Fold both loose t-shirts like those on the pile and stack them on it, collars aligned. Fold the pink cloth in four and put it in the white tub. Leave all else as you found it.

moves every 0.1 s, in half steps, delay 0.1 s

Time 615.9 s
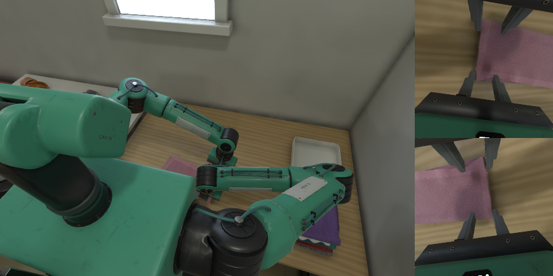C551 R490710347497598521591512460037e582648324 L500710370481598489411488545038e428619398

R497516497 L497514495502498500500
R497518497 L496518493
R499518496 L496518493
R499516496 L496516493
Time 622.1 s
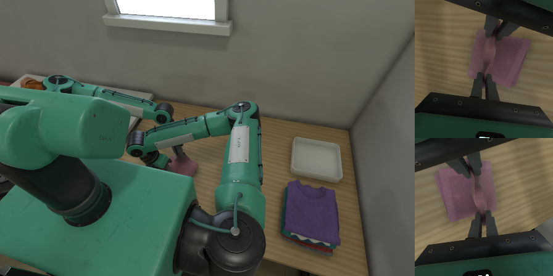C551 R449697366535594501584470454009e520626371 L458697387520594472412530537008e359618404

R472520511496502491500 L474520511496498491500
R476522510496502491500 L478522510496498491500
R478524510498502492500 L480524509496498491500
R481524507498502492500 L482524509496498493500
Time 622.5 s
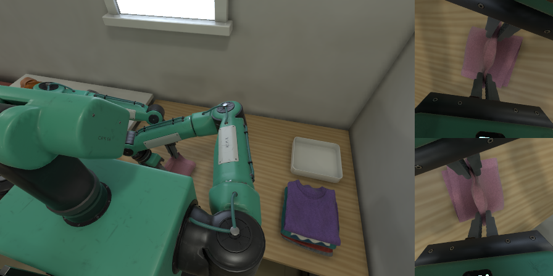C551 R443702370541591497580462454009e510627372 L452702390527591469414537535008e350622401

R485524506496502493500 L483524506498498492500
R487524505496502493500 L486526503498498492500
R486526503499502494500 L488526503496500493500
R488524503499500496500 L491524504497500495500
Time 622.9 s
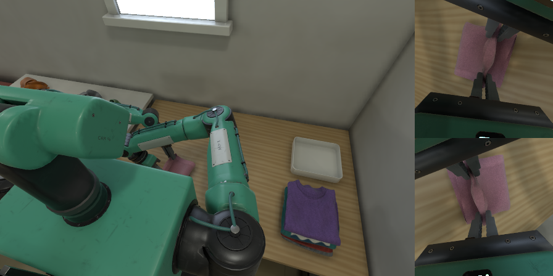C551 R439708372547588494577456454009e502631371 L448708392532589467416543533008e345627398

R494522501499500496500 L492522502499500496500
R498514499 L498514499499498496500
R500504498500500498500 Le500500500
L501498498500500500500
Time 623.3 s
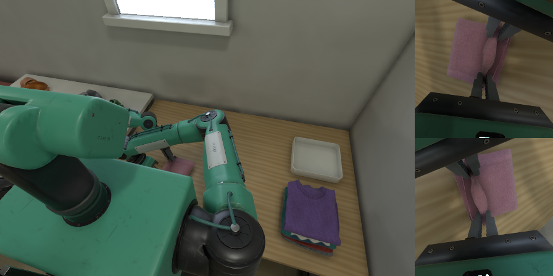C551 R437712372549587493576453454009e498634370 L446713393535587466417546532008e342630396

hold
hold
hold
R504500499 L503498497
hold
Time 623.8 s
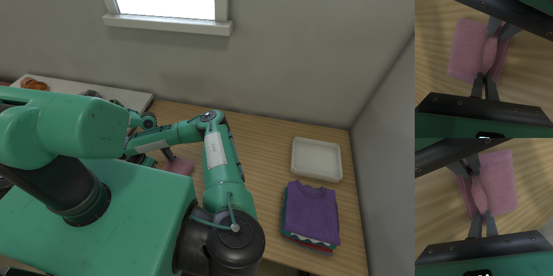C551 R437712372550587493575453454009e497634370 L446713393535587466417546531008e343629397

R503498497
hold
hold
hold
R502498500500500502510 L501498498500500502505
